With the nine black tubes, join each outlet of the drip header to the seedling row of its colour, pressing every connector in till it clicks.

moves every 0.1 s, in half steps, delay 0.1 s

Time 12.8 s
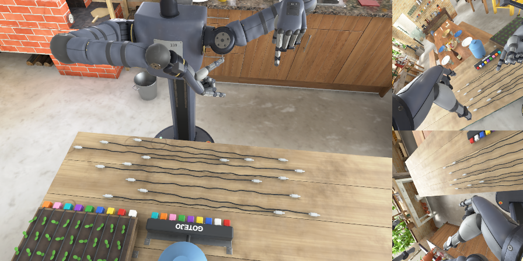C553 R523624400593497536515594468072t515488623i515605624m506543574r490540566l479539560e397608413 L561601405500600500514500599072t515512623i515394624m506457574r490460566l478461560e602600482

R509480420592552448500e491554488
R494494404596554449500e492552490
R480510395594556450500e492554492
R468524392589556453500
R460528400580556455500
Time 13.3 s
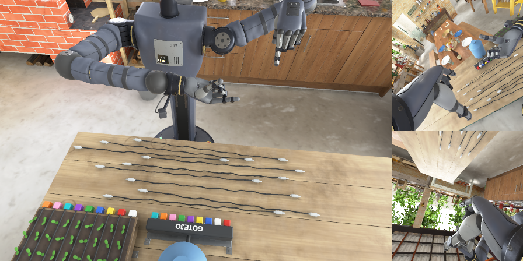C553 R523619375580451464559576528072t515488623i515606624m506543574r490540566l479539560e395622410 L561601405500600500514500599072t515512623i515394624m506457574r490460566l478461560e602600482

R455526411567556458500
R451516429552554463500e507510497
R447508444541552464500e509500498
R445502456534552467500e509498498
R438506465532552468500e509498498
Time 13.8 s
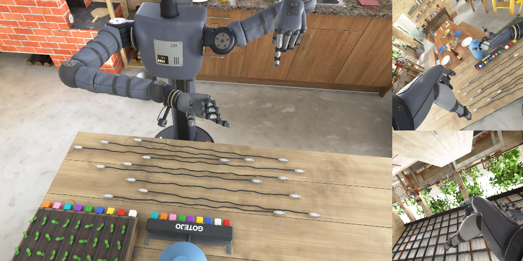C553 R507626350524469408595525517072t515488623i515606624m506543574r490540566l479539560e396629409 L561601405500600500514500599072t515512623i515394624m506457574r490460566l478461560e602600482

R434510474528552470500e509498498
R430514482526552469500e509498498
R429522489525550471500e509500498
R425536495528550470500e509502498
R419560495534554467500e511512496
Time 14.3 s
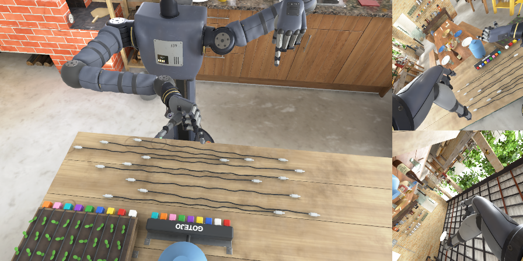C553 R489630344479492403598500478072t515488623i515606624m506543574r490540566l479539560e397628409 L561601405500600500514500599072t515512623i515394624m506457574r490460566l478461560e602600482

R415594494543560459500e515520495
R419622495546562453500e515528495
R426636499544558453500e509538496
R437632508537556455500e509536498
R445622514532554460500e506536499
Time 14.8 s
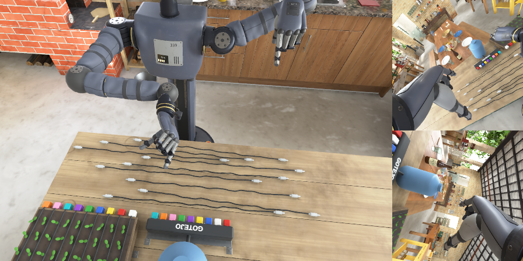C553 R466659344440541432570485430072t515488623i515606624m506543574r490540566l479539560e399635408 L561601405500600500514500599072t515512623i515394624m506457574r490460566l478461560e602600482

R454610520526550467500e508534500
R459600525523548471500e506534501
R463588526518546475500e506528501
R465578527515544481500e506526501
R469568528512540484500e506524501
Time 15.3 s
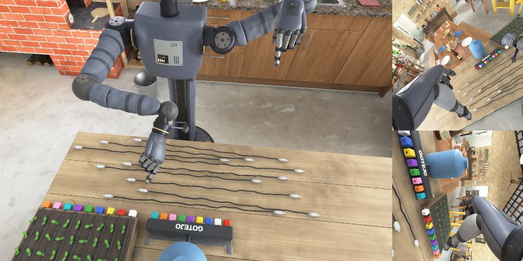C553 R453689351436572475526490404072t515488623i515606624m506543574r490540566l479539560e401644408 L561601405500600500514500599072t515512623i515394624m506457574r490460566l478461560e602600482

R475556527509534488500e503522503
R480546524509530490500e503520503
R483536521506526493500e506516501
R486528515503520495500e500510502
R491520512503514497500e502506500
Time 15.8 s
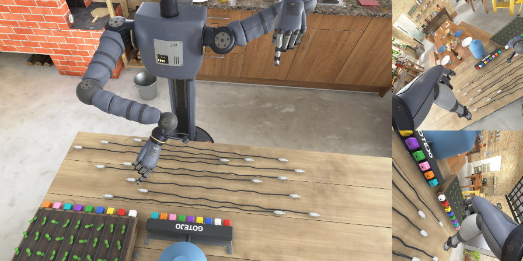C553 R447704359441580501494497400072t515488623i515606624m506543574r490540566l479539560e402649409 L561601405500600500514500599072t515512623i515394624m506457574r490460566l478461560e602600482

R494512507502508499500
R497504503
hold
R500500500500500500500
R500500500
hold
L500500500
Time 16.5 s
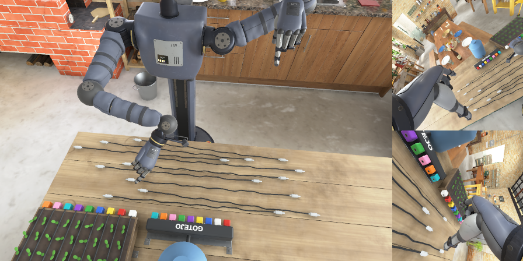C553 R446707361442581506487498401072t515488623i515606624m506543574r490540566l479539560e402650409 L561601405500600500514500599072t515512623i515394624m506457574r490460566l478461560e602600482

L505502495500498502500
L513504487497496503500
L523508479497494503500e507512497
L534514471497492505500e507514497
L544518463494490507500e509520496
L552524455494488509500e512526494
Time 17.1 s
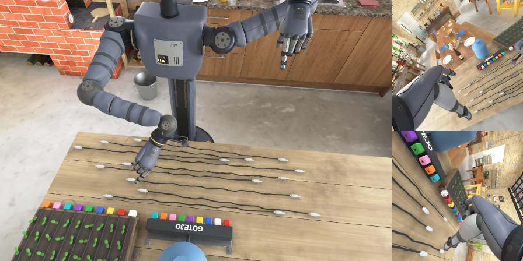C553 R446707361442581506487498401072t515488623i515606624m506543574r490540566l479539560e402650409 L566604400496600497508503600072t515512623i515394624m506457574r490460566l478461560e603604481

L559532448494486509500e512530491
L567542444494484507500e513534489
L572552439492482506500e513536487
L577562436495482505500
L581574435496482501500
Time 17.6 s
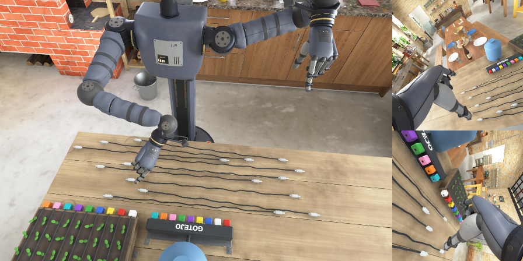C553 R446707361442581506487498401072t515488623i515606624m506543574r490540566l479539560e402650409 L584615385489599491494509599072t515512623i515394624m506457574r490460566l478461560e607613477

L581586435496482499500e511544478
L579596434497482497500e510546474
L575604435499484494500e508542467
L568612438501488488500e506542466
L561618440502490484500e504540466
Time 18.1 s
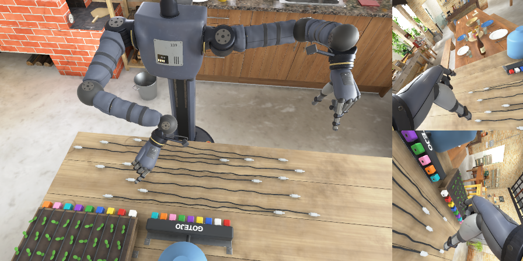C553 R446707361442581506487498401072t515488623i515606624m506543574r490540566l479539560e402650409 L603636369492599488480510597072t515512623i515394624m506457574r490460566l478461560e609622472

L554620445504494482500e502538464
L547620449505498479500e501534461
L538618453504500476500e499530461
L530612458504504472500
L523604462507508471500
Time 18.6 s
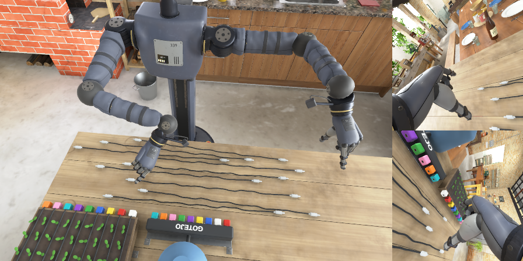C553 R446707361442581506487498401072t515488623i515606624m506543574r490540566l479539560e402650409 L617668354509599492478510597072t515512623i515394624m506457574r490460566l478461560e609632461

L516596465507512471500
L512586468507514471500e493524461
Re502496499 L511576472505516470500e490508463
L508562475504516472500e491506467
L505556477504516472500e491508467
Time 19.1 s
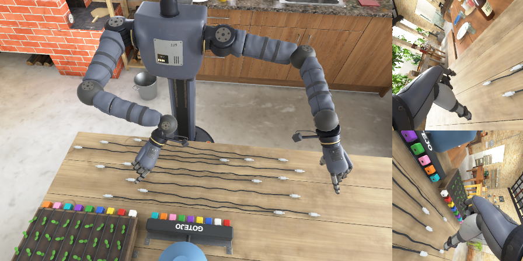C553 R446707361442581506487498401072t515488623i515606624m506543574r490540566l479539560e402650409 L623693345533594495491508599072t515512623i515394624m506457574r490460566l478461560e607638451

L503552480506518475500e491508469
L502538482505516479500e492502473
L501530488504514482500e493502478
L500522490504512484500e493502484
L500518492503510488500e495502486
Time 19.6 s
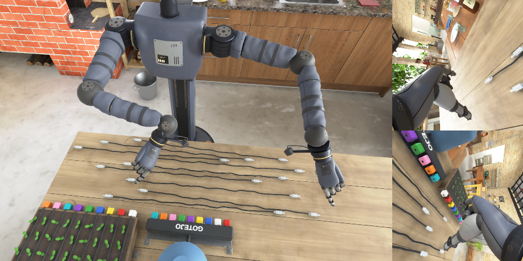C553 R446707361442581506487498401072t515488623i515606624m506543574r490540566l479539560e402650409 L625704339552585493507504600072t515512623i515394624m506457574r490460566l478461560e604640443

L499512494502508492500
L501504496501504494500
hold
hold
L500500502
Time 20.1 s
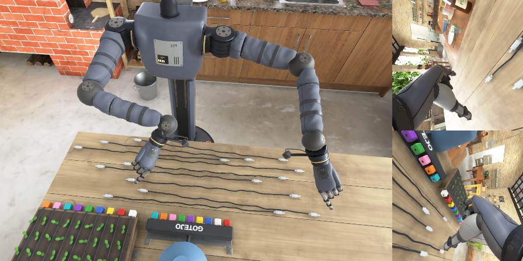C553 R446707361442581506487498401072t515488623i515606624m506543574r490540566l479539560e402650409 L625707338557581491513501599072t515512623i515394624m506457574r490460566l478461560e603640441

hold
R500502500t500504501i500496501 L498502500t500496501i500504501
R499516496t500512501i500489501 L499516496t500488501i500511501
R497532493i500488501 L498532491i500512501
R496546489t500513500i500487500 L496546489t500487500i500513500
R497556487t500512500i500487500 L495554485498500500500t500488500i500513500
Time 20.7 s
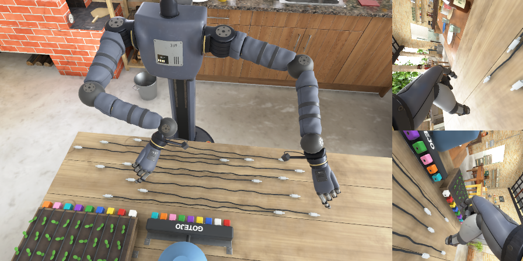C553 R445711360442581506487498401055t515499624i516593625m506543574r490540566l479539560e402652409 L625711337557582491513501599054t515501624i516407625m506457574r490460566l478461560e603641439

R497564485t500513500i500487500 L496564483t500486500i500513500
R495568485t500514500i500487500 L496568483t500486500i500513500
R496566483t500512500i500488500e519528507 L495564485t500488500i500512500
R497560485t500509500i500495500 L495558485t500491500i500505500
R498548489t500501500i500496500 L497548487t500499500i500504500
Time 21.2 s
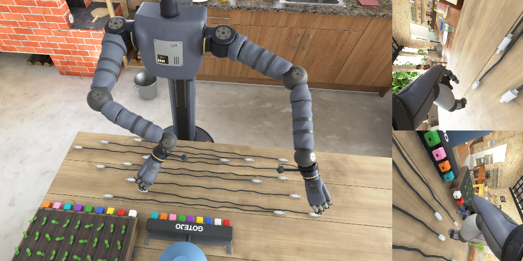C553 R445729356442581506487499401025t515518624i516573625m506543574r490540566l479539560e407660411 L623728332557581491513502599025t515481624i516427625m506457574r490460566l478461560e597649431

R498538491t500502500 L498538491t500498500
R497522495t500502500i500497500 L499520496t500498499i500504499l500500499
Rt501516497i501485497m500500498r500500498l500500498 Lt501484497i501516497m500500498r500500497l501500498
Rt500504499i500496499m501500500r500500499l500500499 Lt500496500i500503500m500499500r500500499l500500499
R500498500t500498500i499503500m500500501 Lt501488498i501511498m500500498r500500498l500499498
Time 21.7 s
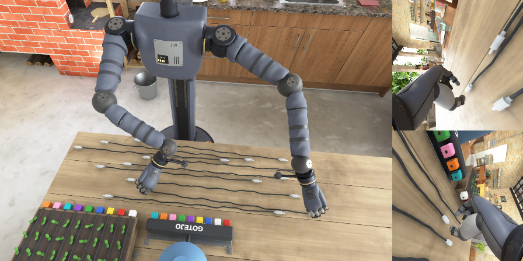C553 R444735354442581506487498401011t516528623i516564624m506543573r490540565l478539559e409665412 L623735331557581491513502599010t516472623i516437624m506457573r490460565l479461559e593654427

Rr500500501 L500500500t499507502i499491502m500500502r500500501l500500501
Ri499505501l501500501
R500506500500502500500t500502500i500498500 L500508498500502500500t499507501i499493501
R500520500t500511498i501490498m500500498r500500498l500500499 L499520498t500502500r500500501
R500532500t500504500i500497500m500500499r500500499l500500499 L499530496
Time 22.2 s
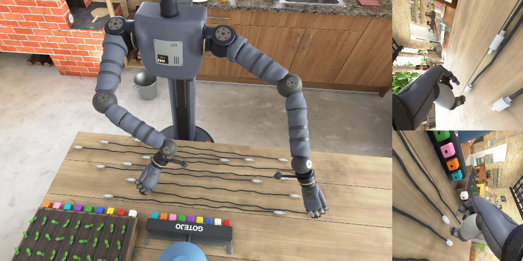C553 R444736354442581507486498401017t515524624i515569625m506543574r490540566l479539560e410665412 L623737330557581490514502599018t515476624i515430625m506457575r490460566l479461560e593654426

R500534498499500498500t501510498i501491498m500500498r500500498l500500498 L501534496
R498530500t500494501i499505501m500500501r500500501l500500501 L500530498500500502500
R498524500i499505501 L500524500
R500516500 L498516500
R500508500
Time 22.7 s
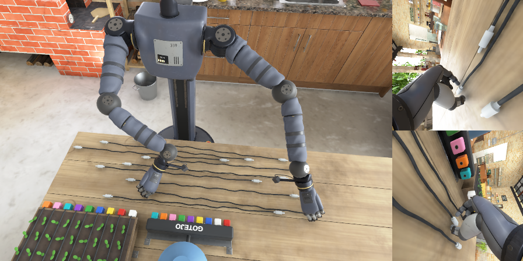C553 R444744354443582506486498401015t515526624i515568625m506543574r490540566l478539559e412670414 L623744330557582490514502599017t514476624i516431625m506457575r490460566l479461560e589660423

Rt500498501 L500506500
hold
Lt503500501
Rt501504500i500495500 Lt502495500i499503500
Li500503500
Rt501505500i500495500 Lt502494500i500503500
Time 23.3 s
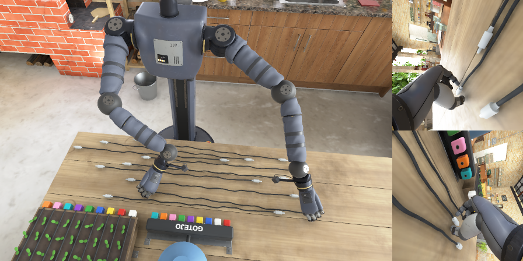C553 R444744354443582506486498401014t514526624i515567625m506543574r490540566l478539560e413670414 L623744330557582490514502599016t513475624i515432625m506457575r490460566l479461560e588660423

Ri500495500 Lt502494500i500504500
Rt502504500i501495500
Rt502505500i501494500 Lt502494500i500504500
Ri501493500 Lt503494500i501505500
Rt501504500i501493499 Lt503494500i501505500
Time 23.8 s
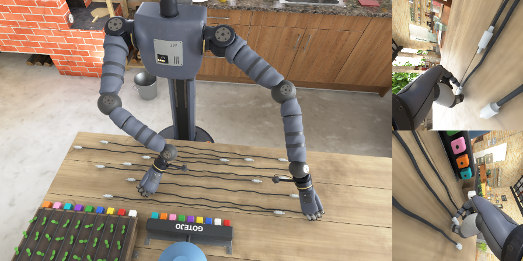C553 R444744353443582506486497401007t514532624i515562626m506543574r490540566l478539560e413670414 L623744330557582490514503599009t513469625i515435626m506457575r490460566l479461560e588660423

Rt501504500i501492499 Lt502494500i501506500
Rt501505500i501493499 Lt502494500i501507500
Rt501503499i501494498 Lt502494500i501508500
Rt502507497i502490496m500500498r500501498l501500498 Lt502498499i501506499
Rt502508497i502489496m500500497r500500497 Lt502494498i502508497m500500499r500500499l500500499
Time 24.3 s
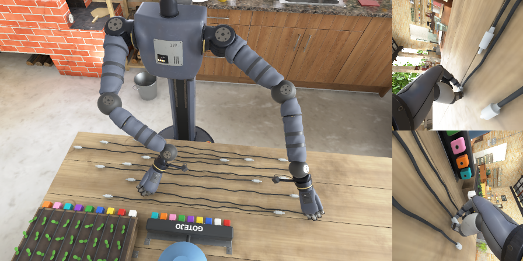C553 R444744353443582506486497401003t514534625i516558626m506543574r490540566l478539559e413670414 L623744329557582490514503599001t514464625i515439627m506457575r490460566l479461560e588660423

Rt502510497m500500497l501501497 Lt502489496i502512495m500500497r500500497l501500497
Rm500500497r500500497
Rm500500497r500500497l501500498 Li502511497m500500497r500500497l501499497
Rt501509498m500500497r500500497l500500498 Lm500500497r500500497l501500497
Lm500500497r500500497
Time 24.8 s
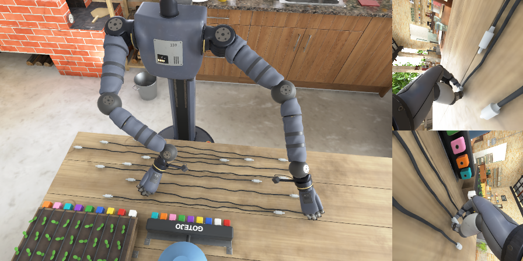C553 R444744353443582506486497401002t515534624i516558626m506544569r490540561l479540556e413670414 L623744329557582490514503599000t514463624i515439626m506456571r490460563l479461556e588660423

Rm500500497r500500497l500500498 Lm500500497r500500497l500500498
hold
Rm500500497r500501497l500501498 Lm500500497r500499497l500499498
hold
Rm500501497l500501498 Lm500500497l500499498
L500506502m500500497r499499498
R502500500r499501499l500501499 L500504502
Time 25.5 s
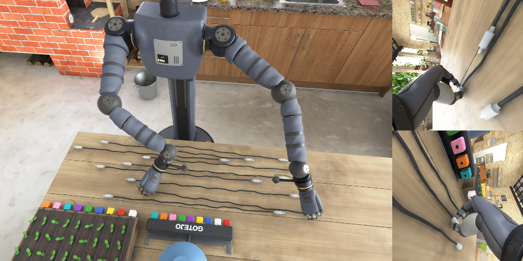C553 R444744353443582506486497401002t514534624i516558626m506544564r490541557l478541552e413670414 L623744329557582490514503599000t514463625i516439626m506456566r491459558l479460552e588660423

R504496501 L498498501
R504490501 L495492503i502512496m500499499r500498499l500499499
R506480499t502506498i501493498r500501500 L493482504t501492498i501510497
R510468500t502505499i501495499m500500502r500501502l501499502e502478490 L489468510t501494499i500507498m500500501r500499501l500500501e522470513
R512466501500494502500m500499503r500500503 L486456515502508500500t501494498m500501502r500501503l500501502
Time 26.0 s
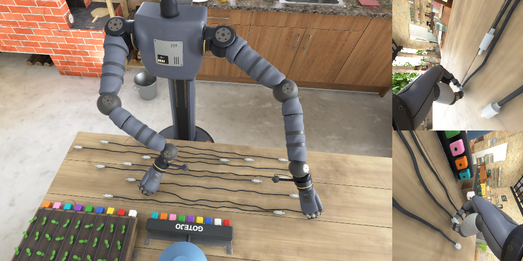C553 R445742353443582506486498401003t514534624i516558626m506545563r490542556l478542551e412669413 L622742330557582490514502599001t514463625i516440626m506455563r490457556l478459551e590659424

R510472502497482505500m500499504l501499503 L483450519506520501500i501506498m500501503l501501503
R505482503492472506500t500505498r500499502 L475452521507530504500m500500503r500501502
R503486503490468506500 L464456520507536504500
R503490505490466506500 L453464518507538504500
R501490504490464506500 L445474514508538502500
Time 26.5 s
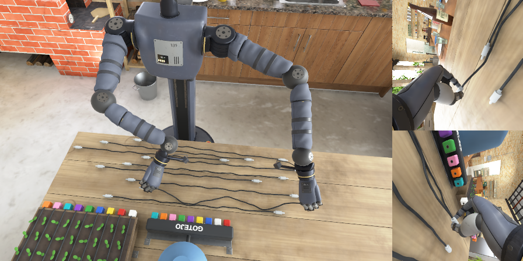C553 R447735353440579492504493400003t515534624i516558626m506544567r490541560l479541554e408664412 L616730334553583483533498594001t514464625i516440626m506456567r490458559l479460554e598647432

R501490504491464504500e464478498 L438486510508538502500r500500501
R501488502491464502500 L436494510508538502500l500500501
R501488502491464502500 L433498507506538501500m500500501
R499488504494464501500 L431500506504538501500
R497488503496462499500e446490512 L426500509504538501500
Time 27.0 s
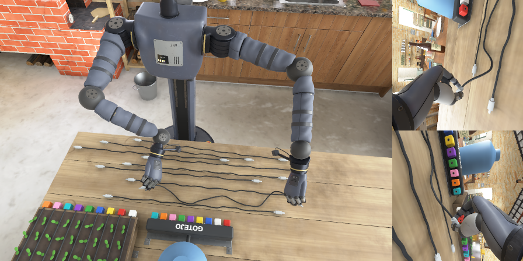C553 R448732353444575465537485408003t515533624i516558626m506544567r490541560l479541554e398659412 L600727336544585471563493577001t514464625i516440626m507456567r490458560l479460554e600641435

R496486501498462500500e441492517 L426498509502540500500
R496486501500462500500 L424500509502540500500
R494484499500462498500 L422500508500538500500
R490486498502464499500 L418500509500538502500
R484490496506464499500 L416500509498540501500
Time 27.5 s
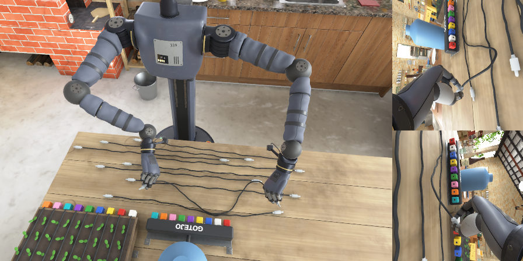C553 R448728353460574447566484427003t515533624i516558626m506544567r490541560l479541554e384654415 L579727338531586459586492550001t514464625i516440626m507456568r490458560l478460555e600643435

R483492494508464500500e460462513 L410500508497540503500e491510486
R481496493508464500500e467462511 L406500509497538505500t502492498i501508498
R481498493510464502500 L399500509497536505500t502493498i501507498m500500499r500500499l500500499
R479502493512464503500 L397502511497536505500i501506499
R480504489511464505500 L395500508497534505500r499500500l501500500
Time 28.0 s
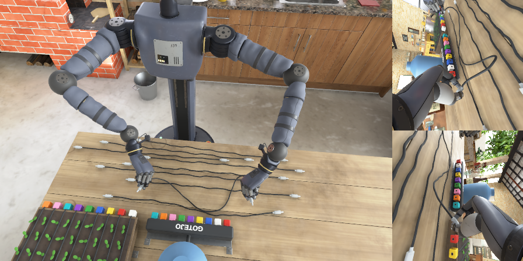C553 R444727351479579442589490455003t515533624i516558626m506544567r490541560l479541554e373643419 L551727341510585449599497514001t514464625i516440626m507456567r490458560l478460554e597648430

R480508487511464505500 L398502507497528505500m500500501r500500501e475510465
R485512484513464507500 L408508499497522503500e470512462
R489518479513466507500 L423520486499516504500
R490524471509472506500t501505499i500494498m500500501 L448534476500510502500
R494532466507484504500 L476538463
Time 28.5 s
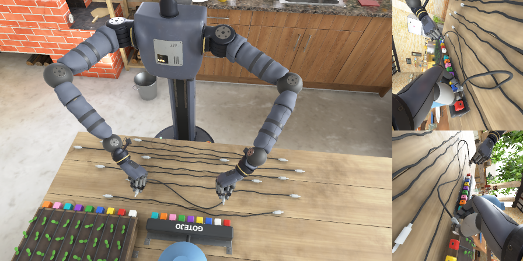C553 R440730347492583445598497482003t515534624i516558626m506544567r490541560l479541554e375637417 L528729341496584446600500493001t514464624i516439626m507456568r490458560l479460554e590652422

R497530462503494503500 L491532459
R498520463 L497520462
R498508473 L498508473
L501500488
L500500498
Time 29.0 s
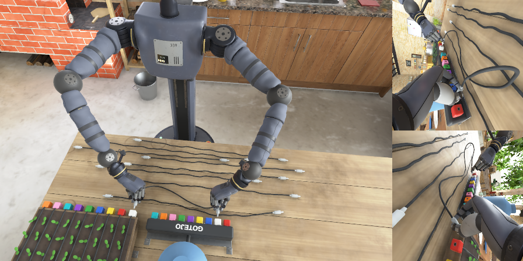C553 R439736338494585447599500489003t515533624i516558626m506544568r490541560l479541554e383642413 L524736331495584446600500491001t514464624i516439626m507456568r490458560l479460554e582660416

hold
R500500500
R499500498500496500500 L500500498496500501500
R499500496502494500500 L501498496487498501500
R501498496502494499500 L501498494487496501500
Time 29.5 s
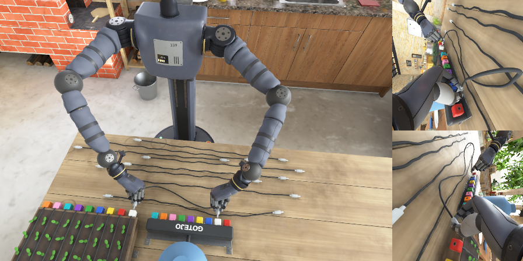C553 R439736338495585447600500490003t515533624i516558626m506544568r490541560l479541554e383643413 L524736331495584445600501491001t514464624i516439626m507456568r490458560l479460554e581660416

R501498496 L501498494492498500500
R499500494 L499500494
R498500491 L498500491
R499500494 L497500493
hold
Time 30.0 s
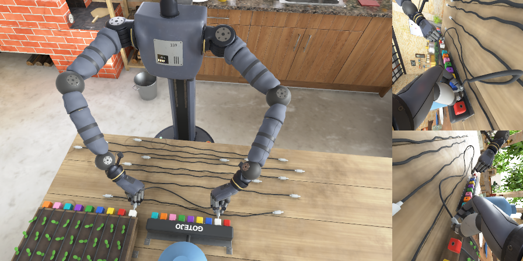C553 R439736336497585448600500493003t515533624i516558626m506544568r490541560l479541554e384643413 L524735329495580440600500492001t514464624i516439626m507456568r490458560l479460554e582661417

R500500500
hold
hold
hold
R498500500
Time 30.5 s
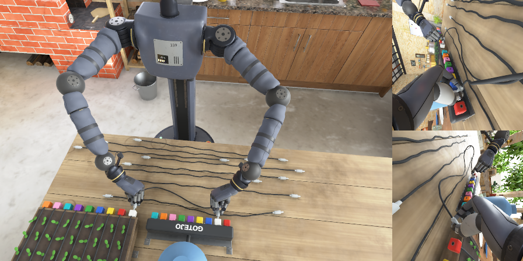C553 R439736336497585448600500493003t516533624i516558626m506544568r490541560l479541554e385644413 L524735328495580440600500492001t514464624i516439626m507456568r490458560l479460554e582662417

Rt500510497i502491497 L499500498t503490497i501511496
R499500498t500513496i502487495m500500498r500501499l500500499 Lt503487496i502515495m500500498r500500498l500499499
R499500496t500514496m500500497r500501498l500501498 L499500498t503486496m500500497l500499498
R499500496r500501497 L499502496r500499497
R497500493m500500497l500501498 L500502492m500500497l500499498
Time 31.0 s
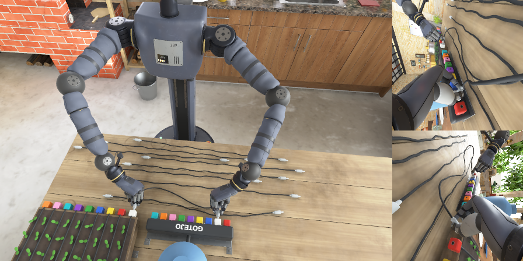C553 R439736336497585448600500493002t515534624i516557626m507544566r490542559l478541553e385644413 L524735328495580440600500492001t515464625i516441626m507456567r490458559l479459553e581662417

R496500489t501516495i503485494m500501498r500501498 L498500489t502483494i502516494r499499498
R497500485t500518494i503482493m500501498 L497500485t502480493i503519493m500499498
R496500481t501520492i504479491 L498502481t503478491i504521491l500500499
R495502478t500523491i504477490 L501502480t502475490i504523490e489498487
R492502480500500502500t500525489i505474488 L500502484t502473488i504526488
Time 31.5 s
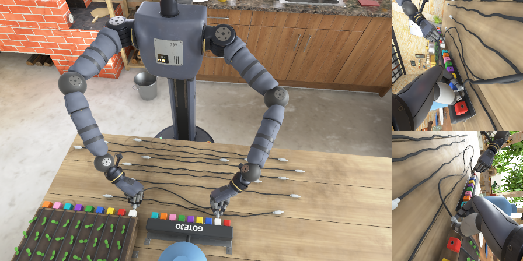C553 R439736335497585448600499493002t517535624i516557626m507545563r490543556l478542551e386644412 L524735327495580440600500492000t516463625i517441626m507455563r490457557l478458551e580662415

Rt500526489i505473487 L497502487t501472487i501527487
Lr500499499
Lt502473488
hold
Rt500513496i502486495 L501502488t501486495i503514495
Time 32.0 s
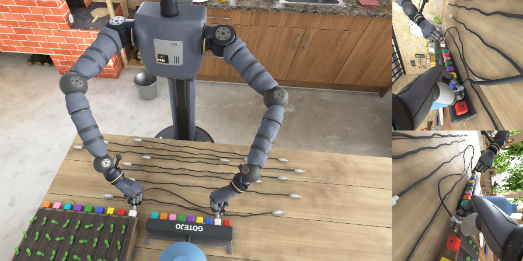C553 R438736334497586448600500494001t517535624i517557626m507545563r490543556l478542551e387645412 L524735326495580440600500492000t516463624i516441626m507455563r490457556l478458551e579662414

R496502489t500501500i499500500 L502502490t499500500i500500501r500501500
R496502493t500499500i500501500 L502502492t500501500i500499500
R497502497t499497500i499502500 L501502496t500503500i499498500
R498502508t499496499i500503499 L500504508t499504500i499497499
R499502520t499495500i499505499m500500502r500499502l500499501 L501506521t499506499i499495499m500500502r500501502l500501501
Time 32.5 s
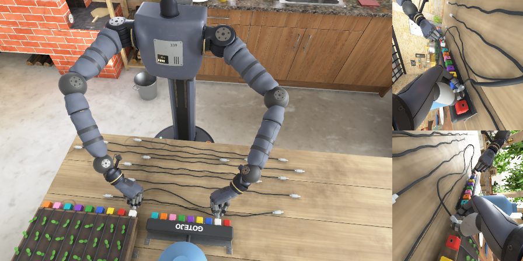C553 R438736333496585448600500493004t517533624i517560626m507545563r490543556l478542551e386644412 L524735325495580440600500492004t516465625i516439626m507455563r490457556l478458551e579662415

R502504527t499497500m500500504r500498504l501497503 L499506529i499496499m500501506r500501504l501503503
R502504525t499499501m500499504r500499503l500499503 L498504526t499503500i500499500m500501504l500501504
R500502518i499500500m500499507r500497504l501498503 L500504518m500501507r500501506l501501503
Rt499500500r500498504l501499505 L500504508l500499504
Rm500501504 Lm499500505r500501505l501501504
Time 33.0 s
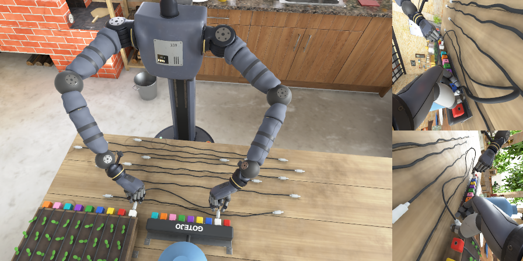C553 R438737339496585448600500493010t516529625i516565625m507544568r490541560l478540555e383643414 L524737331495580440600500493011t515471624i515435626m507456568r490459561l478460555e583661418

Rm500500502r500500502 Lt500499500r500500502l501501504
R502500500m499500502r500500502 Lm500500502r500500502
Rt500504500i501495500m499499502r500501502l500500501 L502498500t500494500i500506500
R502502499 L502496499m500500501
Rt499504500i500495500m500500501 L502494499t500495500i501506500
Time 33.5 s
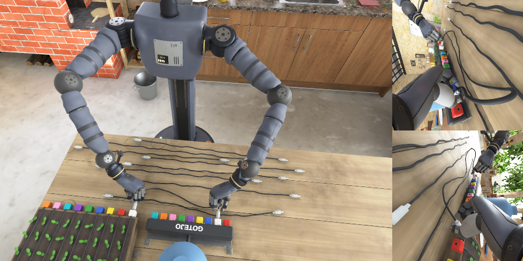C553 R438737339496585448600500493009t515530624i515564625m506543573r490539565l479539559e383643414 L524737331495580440600500492008t515470625i515436626m506456574r490460566l479461559e583661418

Rt499504500i500495500 Lt500495500i501506500
Rt499504500i500495500 Lt500495500i501506500
R500500500t500504500i501495500 L500500500t500495500i501506500
R500500498t501504500i501495500 Lt500498499
R500498498t500504500i500499500 L499500498t500493498i501508498m500500499r500500499
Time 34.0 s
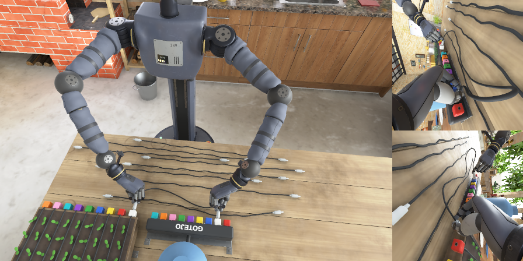C553 R438737339496585448600500493000t515536624i516556626m506543574r490540566l479539560e383643413 L524736331495580440600500492000t515463625i516444626m506456574r490460566l479461559e583661418

R499498494t500504499i500495498 L497502493t501488496i502513495m500500497r500500497l500500498
R496498489t501510497i502489496m500500498r500500498l500501498 L499502487t501486496i502513495l501500497
R493498484t501514495i503484494m500500497r500500497l501500497 L500500484t501486496i502513495m500500497r500500497
R492498480m500500497l501500497 L499500479t500485495i501515495m500500497r500500497l501499497
R493500478m500500497r500500497l501501497 L499500477t500484495i501516494m500500497r500500497
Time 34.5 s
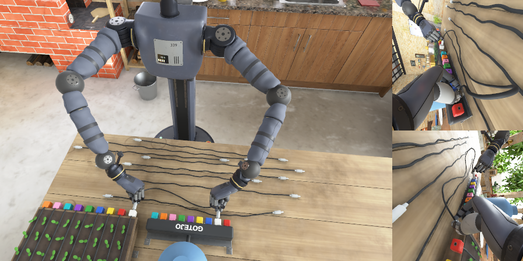C553 R438736338497586448600500494000t517538624i517555626m506544572r490540563l479539557e384644413 L524736330495580440600500492000t516462625i518446626m506456571r490460563l479461557e582662417

Rm500500497r500500497l501500497 Lm500500497r500500497l500500498
R490502481m500500497l500500498 L499498477m500500497r500500497l500500498
Rm500500497r500500497l500500498
Lm500500497r500499497l500499498
R494500480m500500497r500501497l500501498 L503500480
